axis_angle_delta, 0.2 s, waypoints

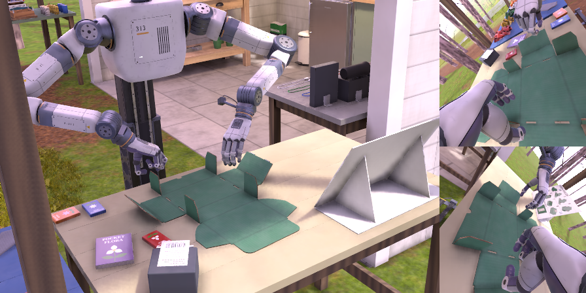R 399 -172 110, 13 3 -99, 28 96 6, 16, tips 17 24 106, 17 67 108, 6 44 74, -10 40 66, -22 39 60. L 461 103 113, 2 -4 -100, -49 87 -4, 58, tips 15 -13 124, 21 -85 125, 4 -86 125, -12 -86 122, -27 -80 110. Base. Camera 1866 -770 880, -79 46 -40, 52 85 -5

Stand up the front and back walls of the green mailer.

right position: -6.9 2.9 -1.6; rotation: -0.37 -0.53 0.76 7.9; gripper: 1.3; thumb: 0.1 0.3 0.0; index: 0.0 -0.1 0.0; middle: 0.0 0.0 0.0; ring: 0.0 0.0 -0.1; little: 0.0 0.0 0.0
left position: 2.0 -5.5 -5.8; rotation: 0.70 0.24 -0.67 0.8; gripper: 4.0; thumb: 0.0 -0.8 0.0; index: 0.0 1.1 0.0; middle: 0.0 1.2 0.0; ring: 0.0 1.2 0.0; little: 0.0 0.4 0.0
base: 0.0 0.1 0.0
